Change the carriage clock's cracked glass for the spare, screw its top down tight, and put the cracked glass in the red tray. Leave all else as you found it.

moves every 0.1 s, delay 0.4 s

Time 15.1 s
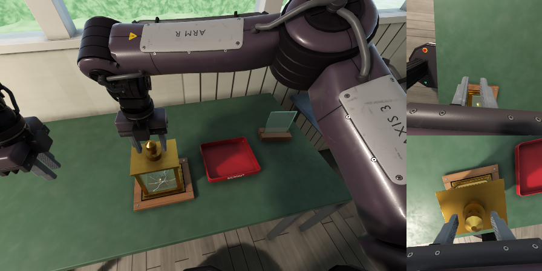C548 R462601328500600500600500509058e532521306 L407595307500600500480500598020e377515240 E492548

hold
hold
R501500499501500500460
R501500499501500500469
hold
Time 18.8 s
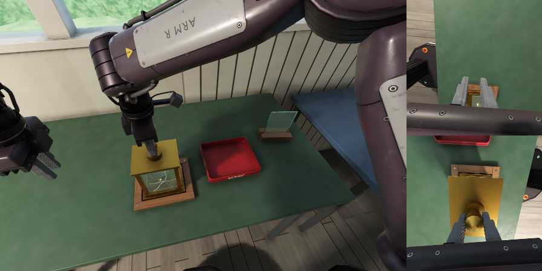C548 R462600328500600500551500414029e528501291 L408595307500600500480500598020e377515240 E492548

R503501499500454500500e495499495
R503501499500464500500e497502501
R502501499500477500510
R502501499500488500500
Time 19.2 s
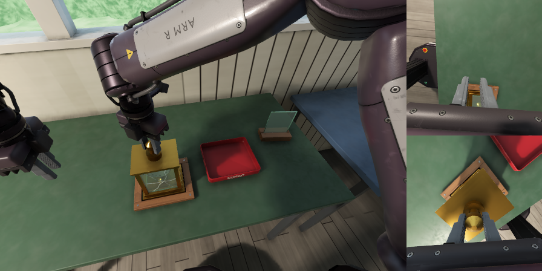C548 R462600328500600500597500477029e526499287 L408595307500600500480500598020e377515240 E492548

hold
R502501499500499500500
hold
hold
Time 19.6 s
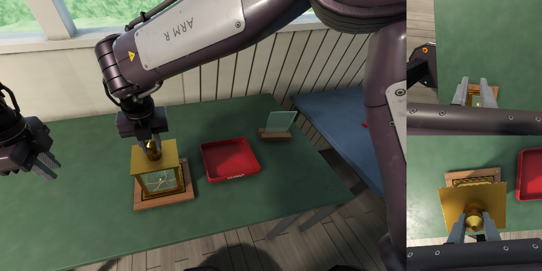C548 R462600328500600500597500524029e525499287 L407595307500600500480500598020e377515241 E492548

hold
hold
hold
hold
